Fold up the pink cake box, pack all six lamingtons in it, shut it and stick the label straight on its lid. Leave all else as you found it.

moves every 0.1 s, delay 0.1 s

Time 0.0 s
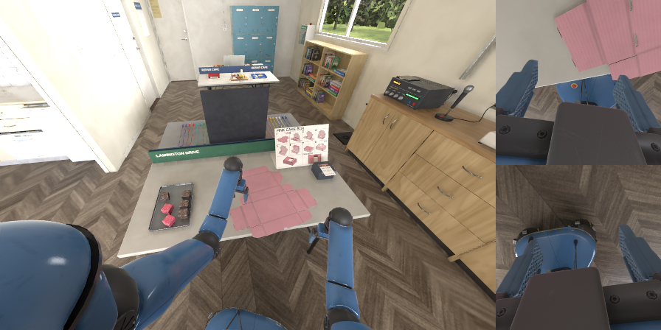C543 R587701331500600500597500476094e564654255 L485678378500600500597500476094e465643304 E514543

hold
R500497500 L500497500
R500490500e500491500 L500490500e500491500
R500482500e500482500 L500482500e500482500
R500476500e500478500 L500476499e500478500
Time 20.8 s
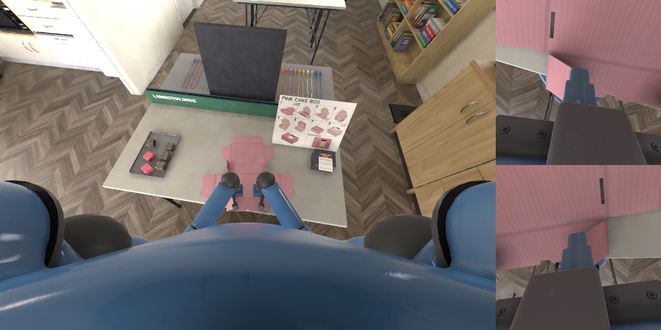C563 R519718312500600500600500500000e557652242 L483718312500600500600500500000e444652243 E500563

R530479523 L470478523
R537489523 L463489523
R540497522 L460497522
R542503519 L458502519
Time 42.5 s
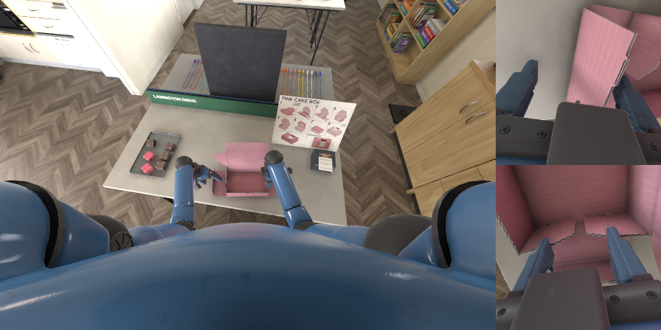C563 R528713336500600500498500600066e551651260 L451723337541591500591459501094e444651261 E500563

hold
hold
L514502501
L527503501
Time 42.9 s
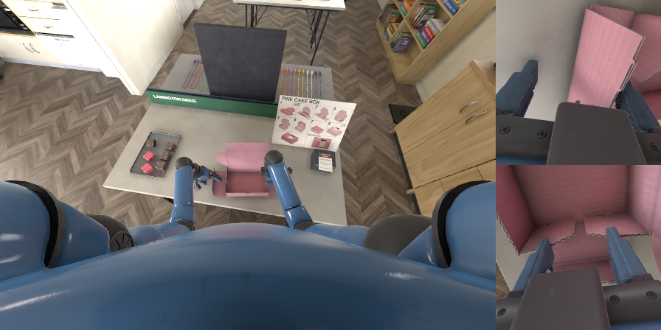C563 R528713337500600500498500600066e551651260 L452724337541591500591459501094e444651261 E500563

L527502501
L520499501501500499500
L512491501501500493500
L507482500500500487500
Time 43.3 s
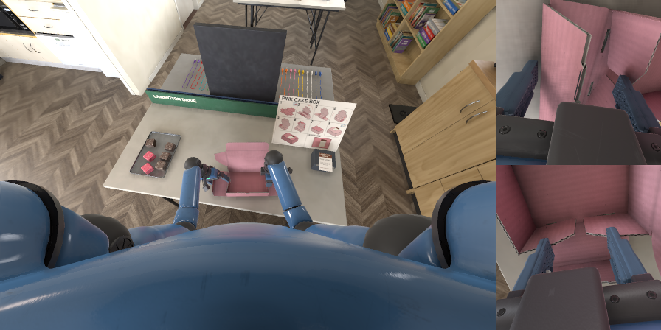C563 R528713336500600500498500600066e551651260 L462724338542591501591458501094e445651260 E500563

L507478501500500484500
L510478501500500484500
L513481500500500484500
L515484500500500484500
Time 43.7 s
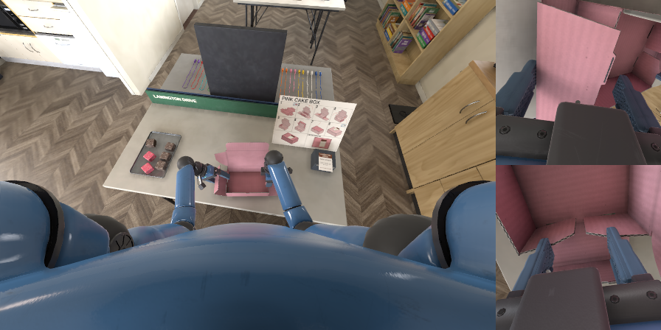C563 R528713337500600500498500600066e551651260 L466714338562579501579438501094e445651261 E500563

L517489501500500483500
L517494501500500484500
L511498501500500491500
L505500501500500497500
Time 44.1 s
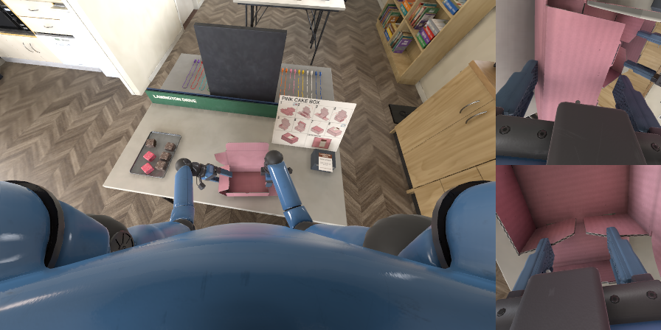C563 R528713336500600500498500600066e551651260 L472710338578563501562422501094e444651262 E500563

hold
L502501500500500500460
L501501500500500500460
L501500500500500500460
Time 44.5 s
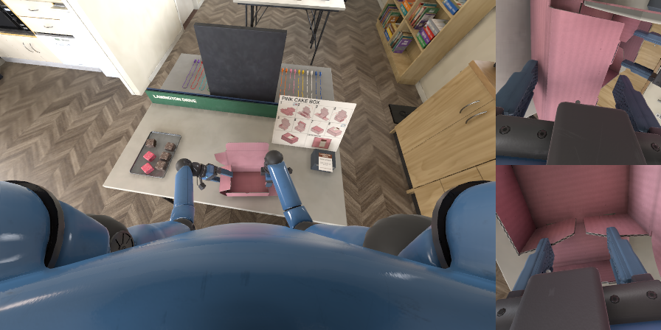C563 R528713336500600500498500600066e551651260 L473710338579562501562421501094e443651263 E500563

L501500500500500500460
L501500500500500500460
hold
L501500501
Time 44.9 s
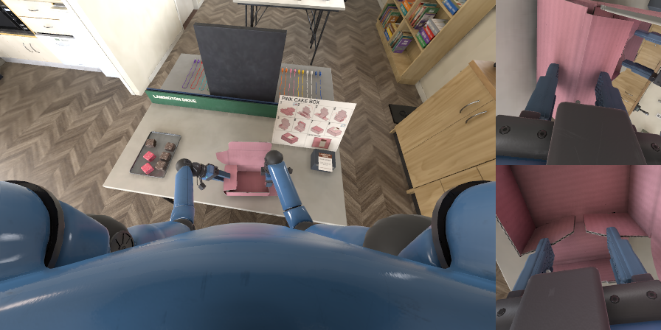C563 R528713336500600500498500600066e551651260 L473710338578562501562422500047e443651263 E500563

hold
hold
hold
L502503501502497506500
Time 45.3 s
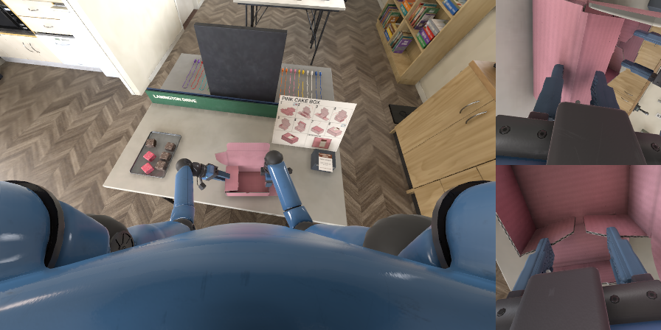C563 R528713336500600500498500600066e551651260 L473710338579562501562421500036e444651263 E500563

L503506501504495513500
L503507501505494515500
L503506502506495515500
L503506502506495516500
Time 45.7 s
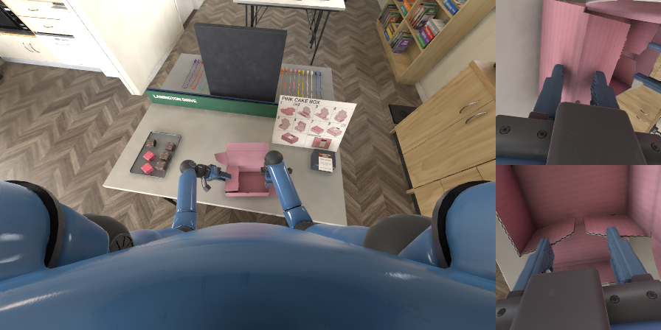C563 R528713337500600500499500600066e551651260 L474713338566575510575434501036e446652256 E500563

L502507502506495516500
L502507502506495515500
L502507502507496515500
L501508502508497515500
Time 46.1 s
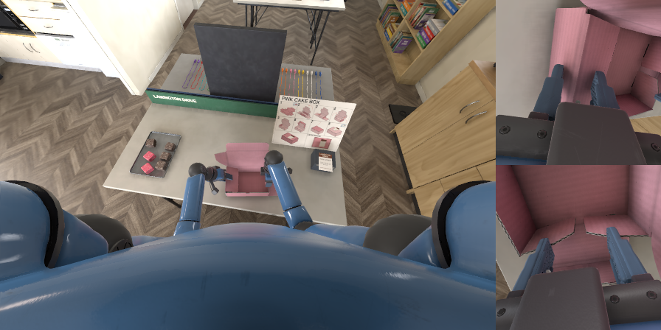C563 R528713337499600500499500600066e551651260 L474715339545587522589454501036e447652248 E500563

L501508502508497515500
L501508502508497514500
L501509502508497514500
L501510502508498515500
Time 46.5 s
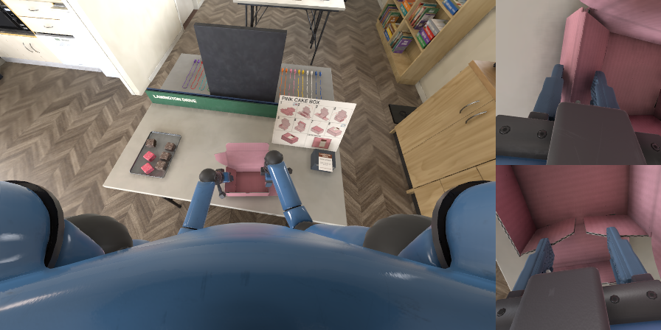C563 R528713337499600500499500600066e551651260 L474718339526591533596472501036e446652242 E500563

L501509502508499515500
L500510502508499515500
L498511502509499515488
L493509502509500514500
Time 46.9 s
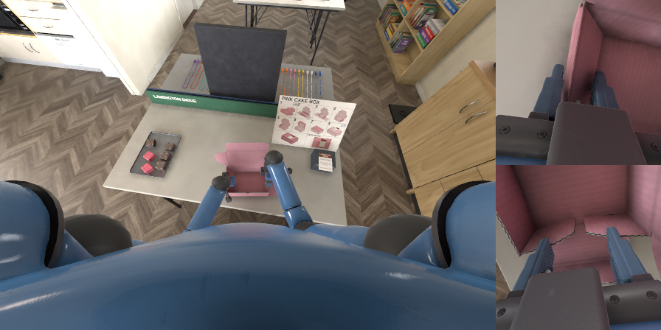C563 R528713336499600500499500600066e551651260 L474722340504589545600495501036e444652241 E500563

L488506501508501513500
L490504501505501508500
L494502502502500504471
L496501502500499502500
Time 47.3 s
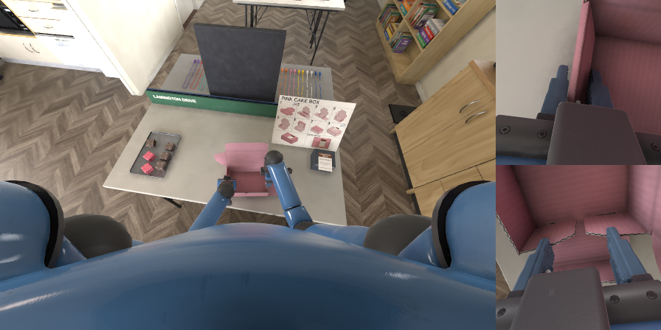C563 R528713337499600500499500600066e551651260 L471724340491582556599511500023e442652240 E500563

L499502501
L499507501
L499512501500499504497
L499516501
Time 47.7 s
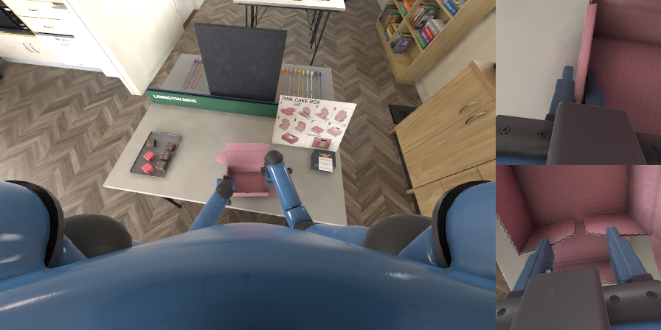C563 R528713337500600500498500600066e551651260 L471724341493583556600508500015e443652239 E500563

L499521501
L498523501
L498520502
L499518502
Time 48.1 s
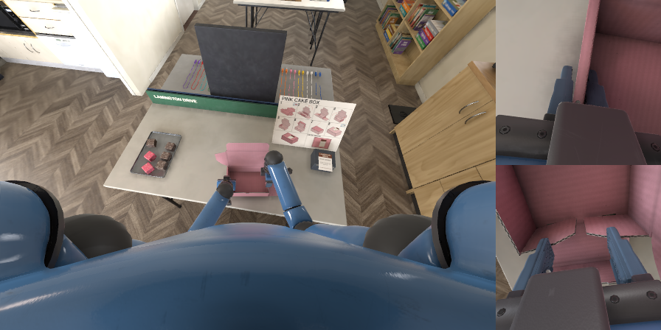C562 R528713337500600500498500600066e551651261 L471726341493583556600509500017e443652241 E500563

L499517502500498504494
L499516503501499503500
L499516503501499503500
hold
hold
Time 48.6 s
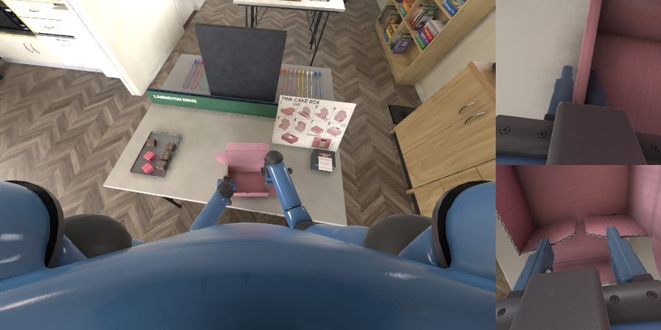C562 R528713337500600500498500600066e551651261 L471727341492583555600509500016e444652242 E500563

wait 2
R503496499499505500527 L499512503
R504484499499510500500 L499509503
R504482503500514501500 L499508503
R504489502500517501500
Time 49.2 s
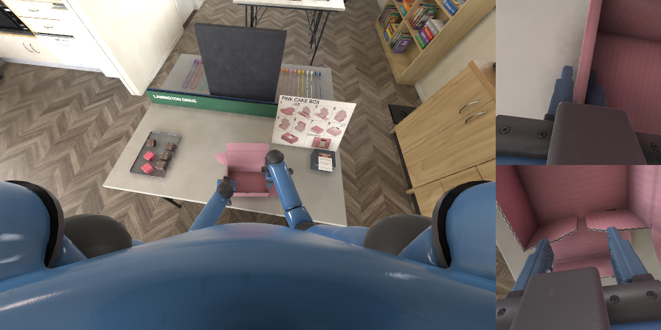C563 R529710336500600499506501600068e551651260 L471727340492583555600509500016e443652240 E500563

R503494502499518501500
R503496502499518501500
R503497503499518501500
R503498503498518501500
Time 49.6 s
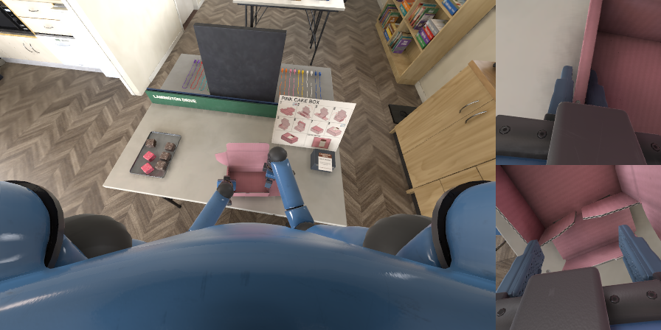C563 R530706336498600499532502595093e551651260 L471727341493583555600509500016e443652241 E500563

R503498503499517501500
R503499502499517501500
R503499502499518501500
R504499503499518501500
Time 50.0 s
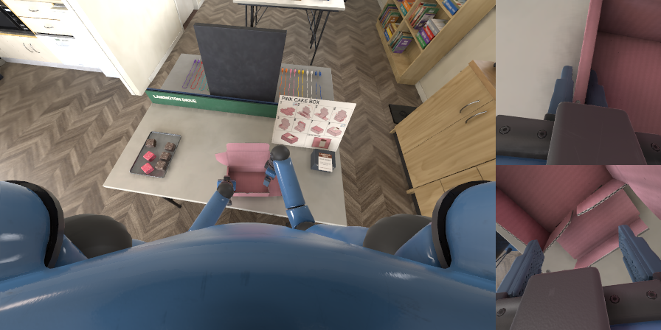C563 R531705336496600498557504582093e552651260 L471727341493583555600509500016e443652241 E500563

R504499503499518501500
R503499503498518501500
R503499503498517501500
R504499503499517501500
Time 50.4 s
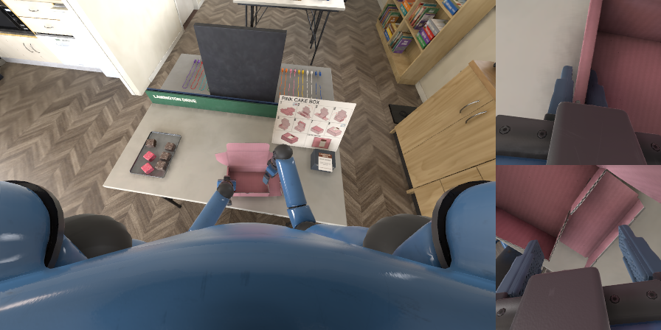C563 R533704337494600498577506563093e552651261 L471727341493583555600509500016e443652241 E500563

R504500503499518501500
R505500502499518501500
R505500503499518502500
R506500503499518502500
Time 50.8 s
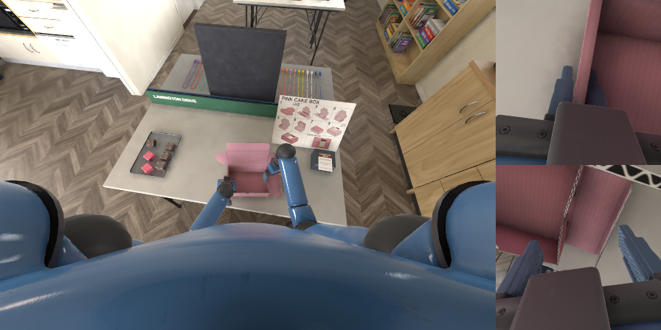C563 R535703338492600498591508540093e552651260 L471727341493583555600509500016e443652241 E500563

R507500503498517502500
R509501503498517503500
R515505503498515505500
R521510502499513508500
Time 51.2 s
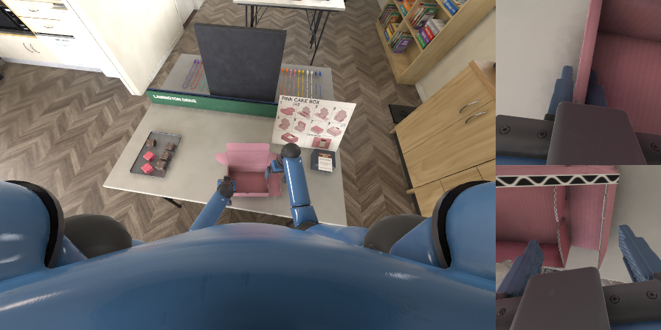C563 R538703338487599499598513513093e553651260 L471727341493583555600509500016e443652241 E500563

R525521502499507512500
R525533502499502514500
R515541502500500514500
R504543501500500512500
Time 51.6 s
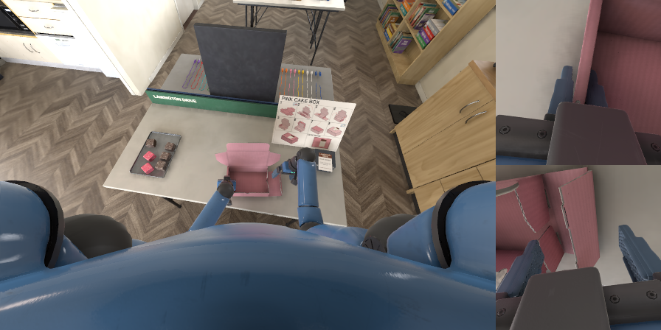C563 R548712339470596499596530501093e556651260 L471727341493583555600509500016e443652241 E500563

R500527501500500507500
hold
hold
R500501501
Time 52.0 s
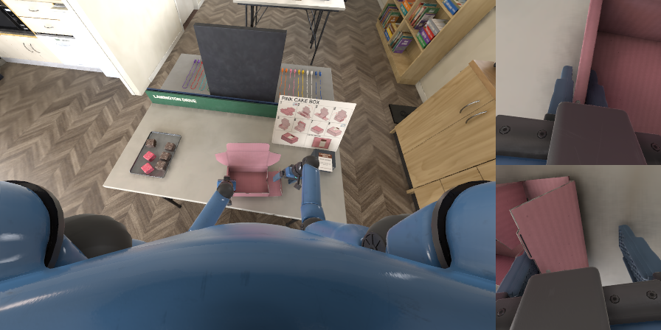C563 R549723339459591500591541501093e558651263 L471727340493584555600509500016e443652241 E500563

hold
R498501501
R488502499500501500500
R478503497
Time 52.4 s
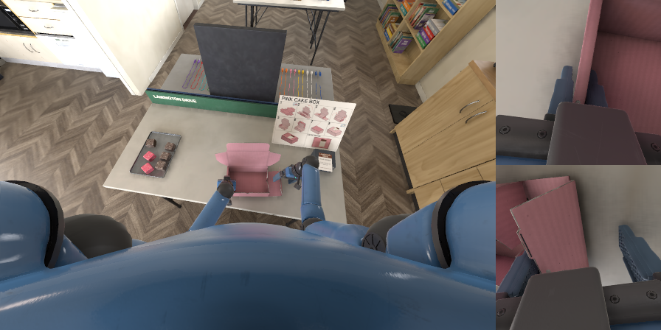C563 R549723339459591500591541501093e557651263 L471727341493584554600509500016e443652241 E500563

R476502498500501500500
R480499501500501501500
R488492501500500507500
R494483501500500513500
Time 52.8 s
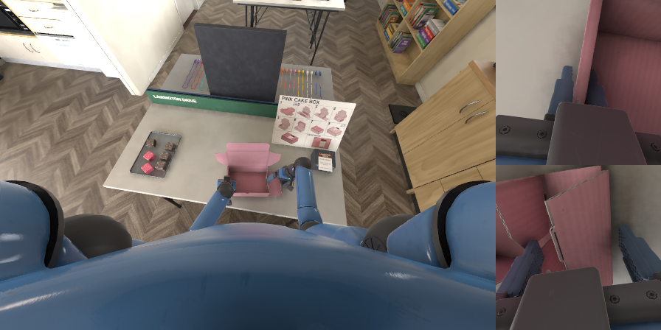C563 R540724338459591501591541500093e556651261 L471727341493584554600509500016e443652241 E500563

R494479501499500516500
R491479501499500517500
R488482502500500516500
R486485502500500516500
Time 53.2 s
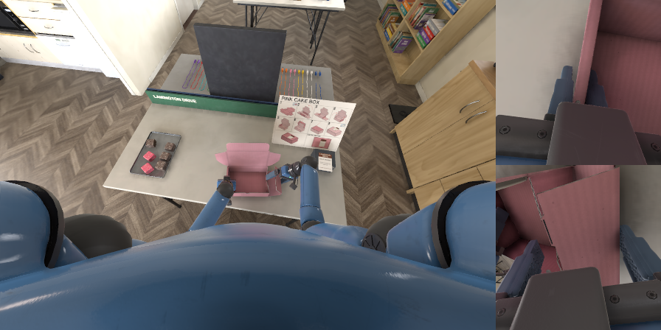C563 R536715338440580500580560499094e557651261 L471727341493584554600509500016e443652241 E500563

R483490501500500516500
R483495501500500515500
R488498501500500510500
hold
